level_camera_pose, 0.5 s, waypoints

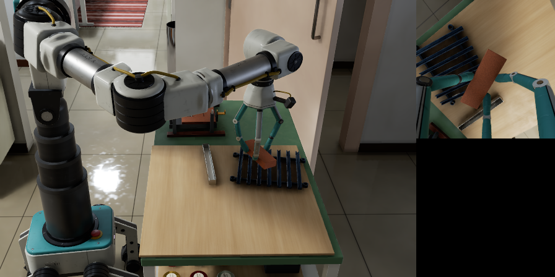R 142 703 1058, 1 100 -1, -89 0 -45, 41, tips 0 -30 199, 20 14 198, -21 15 199. Camera 840, 1 53 85, 100 -2 0
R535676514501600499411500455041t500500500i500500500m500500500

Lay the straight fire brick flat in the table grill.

R512676549500600500405500469026t500512497i494492498m509488497
